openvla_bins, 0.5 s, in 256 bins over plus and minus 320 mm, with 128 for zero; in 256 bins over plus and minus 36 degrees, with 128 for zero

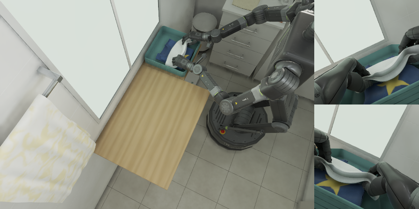R 203 -433 1644, -54 37 75, -79 -53 -31, 5, tips 16 42 122, 20 62 126, 4 61 125, -12 56 122, -28 57 109. L 138 -308 1593, -29 -12 95, 79 53 31, 5, tips 15 -32 125, 21 -52 126, 3 -52 125, -12 -48 121, -27 -49 110. Base. Camera 1405, -4 -39 -92

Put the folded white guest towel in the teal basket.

128 128 128 127 129 128 0 127 123 131 128 131 130 128 129 129 128 129 128 128 129 128 128 128 128 128 129 128 0 127 134 131 129 123 130 128 125 129 128 125 128 127 126 128 128 128 128
